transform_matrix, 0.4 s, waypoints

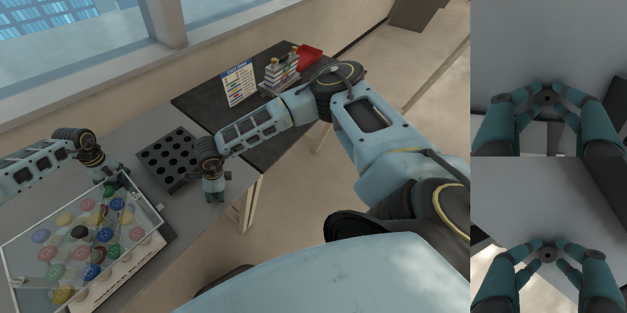R 396 -103 21, 0 0 -100, 92 -40 0, 19, tips 18 -17 131, 19 18 132, -19 20 131, -19 -20 131. L 590 189 22, 0 0 -100, 44 -90 0, 14, tips 19 13 131, 19 -18 131, -19 -17 131, -19 16 131. Base. Camera 121 -34 608, 53 -27 -81, -45 -89 0
right matrix: 0.398 0.917 0.003 0.396 0.917 -0.398 -0.002 -0.103 -0.001 0.003 -1.000 0.021; gripper: 0.019; thumb: 0.018 -0.017 0.131; index: 0.019 0.018 0.132; middle: -0.019 0.020 0.131; ring: -0.019 -0.020 0.131
left matrix: 0.898 0.440 -0.001 0.590 0.440 -0.898 -0.002 0.189 -0.002 0.001 -1.000 0.022; gripper: 0.014; thumb: 0.019 0.013 0.131; index: 0.019 -0.018 0.131; middle: -0.019 -0.017 0.131; ring: -0.019 0.016 0.131
base: 0.000 0.000 0.000

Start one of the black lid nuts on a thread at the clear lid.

right matrix: 0.398 0.917 0.003 0.397 0.917 -0.398 -0.004 -0.102 -0.002 0.004 -1.000 0.019; gripper: 0.002; thumb: 0.018 -0.008 0.131; index: 0.019 0.009 0.132; middle: -0.019 0.012 0.131; ring: -0.019 -0.010 0.131
left matrix: 0.898 0.440 0.002 0.590 0.440 -0.898 -0.001 0.190 0.001 0.002 -1.000 0.019; gripper: 0.002; thumb: 0.019 0.006 0.131; index: 0.019 -0.011 0.131; middle: -0.019 -0.011 0.131; ring: -0.019 0.008 0.131
